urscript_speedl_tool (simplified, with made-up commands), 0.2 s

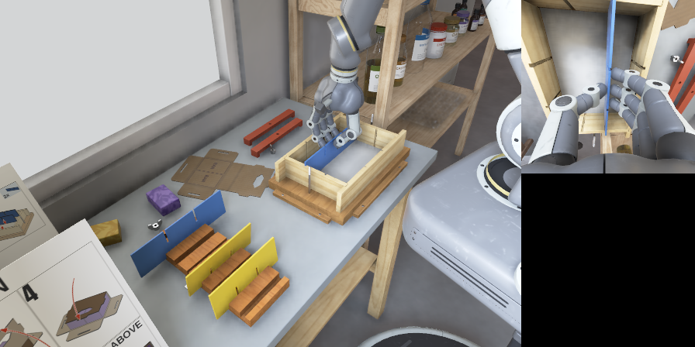R 152 580 853, -6 100 6, -75 -8 66, 2, tips 0 -14 175, 30 12 178, 0 12 178, -30 12 178. Camera 675, -4 62 78, 100 6 0

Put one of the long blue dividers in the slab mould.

speedl(in_tool([0.000, 0.000, -0.057, 0.00, 0.00, 0.00]), a=5)
rq_move(242)
set_thumb([0.000, -0.009, -0.003])
set_index([0.000, 0.009, -0.004])
set_middle([0.000, 0.008, -0.004])
set_ring([0.000, 0.009, -0.004])
